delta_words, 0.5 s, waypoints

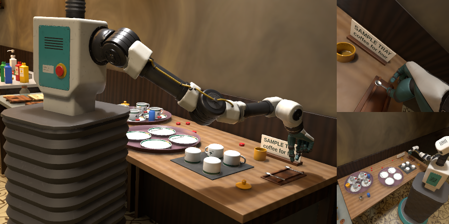R 508 454 1342, -1 100 0, 77 1 64, 7, tips 15 31 124, 15 63 125, 6 43 74, -10 40 66, -22 39 59. Base. Camera 1320, 1 22 98, 100 -5 0

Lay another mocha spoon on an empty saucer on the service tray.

R right 1 down 24 near 1 cw 1 open 1t500500500i500500500m500500500r500500500l500500500
